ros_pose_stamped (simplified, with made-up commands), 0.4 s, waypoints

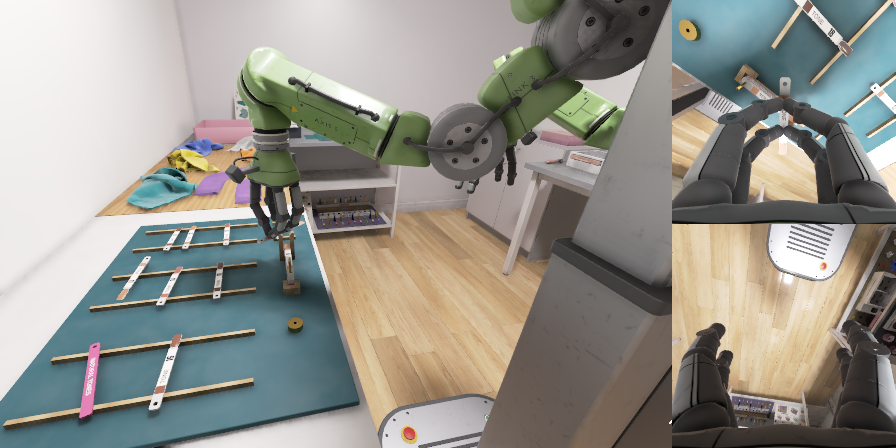R 332 -71 136, 0 0 -100, -28 96 0, 126, tips 18 -74 147, 18 74 147, -18 74 147, -18 -74 147. L 213 455 109, 0 0 -100, 76 65 0, 0, tips 18 5 146, 18 -7 146, -18 -7 146, -18 7 146. Base. Camera -317 451 370, 88 -18 -44, -19 -98 2
right_pose: {position: {x: 0.3321, y: -0.0710, z: 0.1360}, orientation: {x: 0.141, y: -0.990, z: -0.001, w: 0.001}}
right_gripper: {position: 0.1261}
right_thumb: {thumb_x: 0.0184, thumb_y: -0.0738, thumb_z: 0.1467}
right_index: {index_x: 0.0184, index_y: 0.0737, index_z: 0.1467}
right_middle: {middle_x: -0.0184, middle_y: 0.0737, middle_z: 0.1467}
right_ring: {ring_x: -0.0184, ring_y: -0.0737, ring_z: 0.1467}
left_pose: {position: {x: 0.2125, y: 0.4549, z: 0.1089}, orientation: {x: 0.421, y: 0.907, z: 0.001, w: 0.001}}
left_gripper: {position: 0.0000}
left_thumb: {thumb_x: 0.0184, thumb_y: 0.0049, thumb_z: 0.1458}
left_index: {index_x: 0.0184, index_y: -0.0073, index_z: 0.1464}
left_middle: {middle_x: -0.0184, middle_y: -0.0075, middle_z: 0.1464}
left_ring: {ring_x: -0.0184, ring_y: 0.0072, ring_z: 0.1465}
base: {forward: 0.0000, left: 0.0000, turn_left: 0.000}

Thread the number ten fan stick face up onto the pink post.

right_pose: {position: {x: 0.3322, y: -0.0709, z: 0.1360}, orientation: {x: 0.141, y: -0.990, z: -0.001, w: 0.001}}
left_pose: {position: {x: 0.1949, y: 0.4430, z: 0.1092}, orientation: {x: 0.067, y: 0.998, z: -0.003, w: -0.002}}
left_gripper: {position: 0.0002}
left_thumb: {thumb_x: 0.0184, thumb_y: -0.0056, thumb_z: 0.1407}
left_index: {index_x: 0.0184, index_y: 0.0101, index_z: 0.1374}
left_middle: {middle_x: -0.0184, middle_y: 0.0101, middle_z: 0.1372}
left_ring: {ring_x: -0.0184, ring_y: -0.0105, ring_z: 0.1371}
base: {forward: -0.0002, left: 0.0000, turn_left: -0.001}
